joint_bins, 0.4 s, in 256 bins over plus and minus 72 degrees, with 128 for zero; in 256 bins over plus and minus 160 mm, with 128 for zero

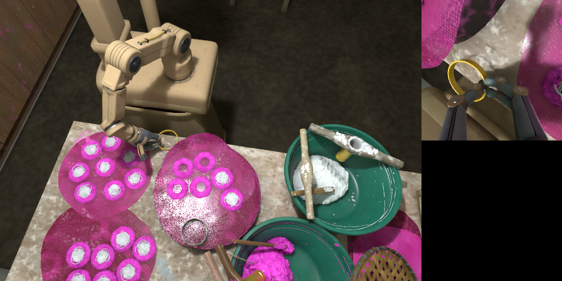R joints 112 54 97 4 58 7, 13 -262 34, 35 20 -91, -79 -46 -41, 0, tips 0 -14 123, 10 -4 115, -10 -3 114. Torso joints 422. Camera 287 -640 976, -7 41 -91, 99 17 0

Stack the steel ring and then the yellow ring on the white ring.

131 103 138 130 140 145 0 128 128 128 128 128 128 128 128 128 128
